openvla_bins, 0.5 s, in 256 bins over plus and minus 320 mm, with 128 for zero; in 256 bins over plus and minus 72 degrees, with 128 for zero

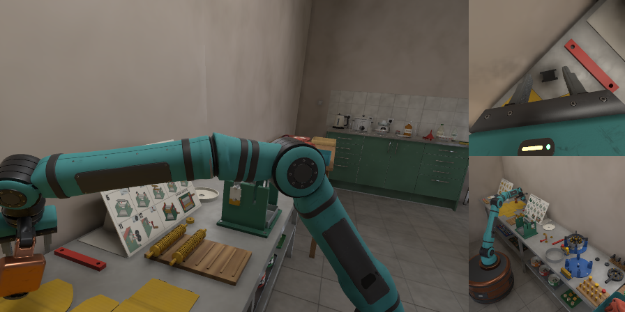R -485 221 634, -34 77 54, 80 -6 60, 60. Base. Camera 455, 8 -97 -21

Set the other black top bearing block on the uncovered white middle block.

128 138 130 128 129 128 139 128 128 128
